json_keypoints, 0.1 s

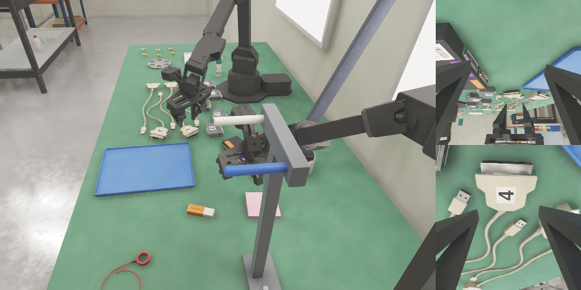R 299 -193 51, 17 -23 -96, 75 66 -2, 54. L 186 66 67, 21 -57 -79, 96 29 5, 66. Camera 307 602 552, -11 -79 -60, -99 12 2
{"right": {"points": [278.4, -166.0, 165.8, 271.6, -217.5, 51.5, 327.1, -168.6, 50.1]}, "left": {"points": [160.1, 133.9, 162.0, 226.9, 78.2, 68.8, 144.8, 53.1, 64.6]}}

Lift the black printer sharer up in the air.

{"right": {"points": [278.4, -166.2, 165.9, 271.5, -217.7, 51.5, 327.0, -168.8, 50.1]}, "left": {"points": [160.1, 133.8, 162.1, 226.9, 78.2, 68.8, 144.8, 53.0, 64.7]}}
